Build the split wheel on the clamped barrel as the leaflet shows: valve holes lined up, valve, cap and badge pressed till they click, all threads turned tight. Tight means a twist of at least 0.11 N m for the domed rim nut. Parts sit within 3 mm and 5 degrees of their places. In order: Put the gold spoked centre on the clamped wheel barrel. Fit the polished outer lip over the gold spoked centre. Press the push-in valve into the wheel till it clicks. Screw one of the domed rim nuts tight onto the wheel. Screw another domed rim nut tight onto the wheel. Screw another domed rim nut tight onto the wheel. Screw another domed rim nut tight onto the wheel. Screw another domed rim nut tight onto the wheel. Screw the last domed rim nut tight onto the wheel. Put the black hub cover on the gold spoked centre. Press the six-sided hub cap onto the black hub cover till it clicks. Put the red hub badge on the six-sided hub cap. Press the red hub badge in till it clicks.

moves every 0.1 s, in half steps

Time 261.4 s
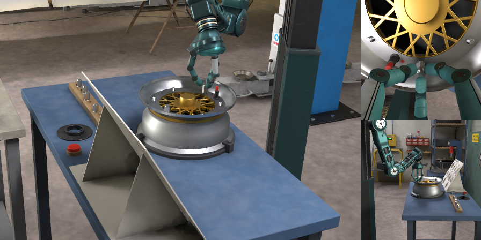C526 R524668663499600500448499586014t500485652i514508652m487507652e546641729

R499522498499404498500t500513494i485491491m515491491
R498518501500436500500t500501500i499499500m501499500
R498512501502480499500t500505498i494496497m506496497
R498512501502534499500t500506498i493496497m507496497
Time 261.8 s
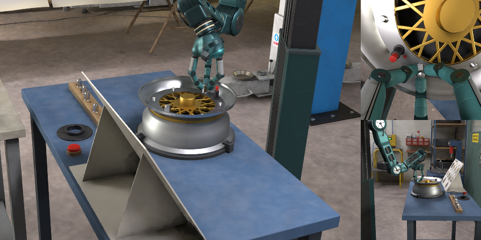C526 R524670663500600500422500563011t500486652i513507652m488507652e542639724

R500508500502574499500t500508497i491495496m509495496
R500506500500596500500t500508496i491495495m510494495
R501506502501602502500t500509496i490494495
R499506502501604502500t500510495i488493494m512493494
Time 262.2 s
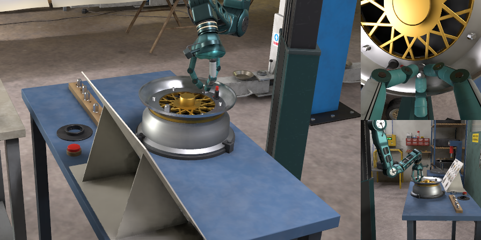C526 R524671662500600501477499597010t500487652i512507651m489506651e547642731

R498504501500600500500t500508496i490494495m510494495
R498496501500568500500t500503498i496498498m504498498
R500488500499524502500t500499500i501500500m499500500
R500486500499472502500t500499500i501501500m499501500
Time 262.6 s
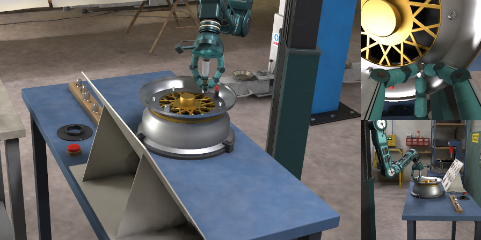C526 R524669662500600501512499599013t500485652i513508652m488507652e551643733

R498486501500430500500t500499500i502501500m499501500
R498492501500406500500t500498500i502501500m498501500
R498500501499400498500t500502501i499500501m501499501
R500512500499400498500t500503499i497498499m503498499
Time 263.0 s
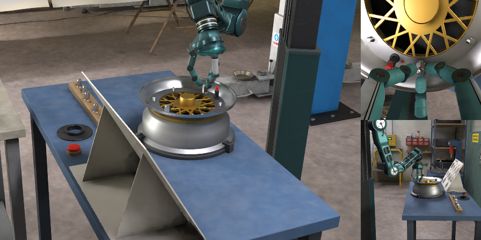C526 R524668663500600501449499586014t500485653i514508652m487507653e546641729

R499522498499404498500t500513494i485491491m515491491
R500518500500436500500t500513493i485491491m515491490
R498512501500480500500t500511494m514492492
R498512501502532499500t500511494i486492492m515492492
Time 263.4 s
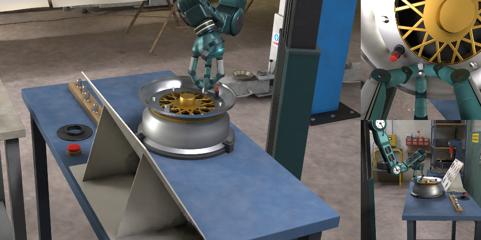C526 R524670663500600500423500563010t500487651i512507651m489506651e542639724

R498512501502574499500t500512494i485491491m515491491
R498510501502596499500t500513493i484491490m517490490
R498510501502604499500t500514493i483490490
R498512501501604502500t500515492i482490489m518489488
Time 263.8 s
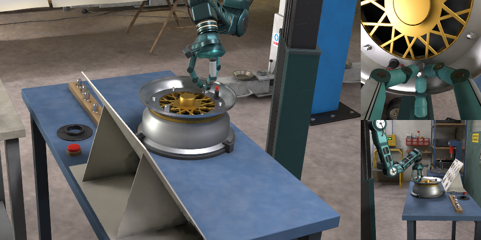C526 R524670662501600501477499597009t500487651i512507651m489506651e547642730

R498510501501600502500t500512494i485491492m515491491
R498502501501566502500t500505498i494497497m506496497
R498492501500524500500t500499500i501500500m499500500
R498490501500472500500t500499500m499501500
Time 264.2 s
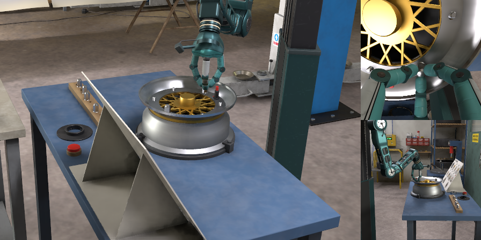C526 R524669662501600501511499599011t500486652i512507651m489507651e550643732

R499490502500430500500t500498500i501501500m498501500
R499494502498406501500i502501500m498501500
R500498500498400501500t500501501i501501502m499500502
R499510498500400500500t500503501i499499502m501499502
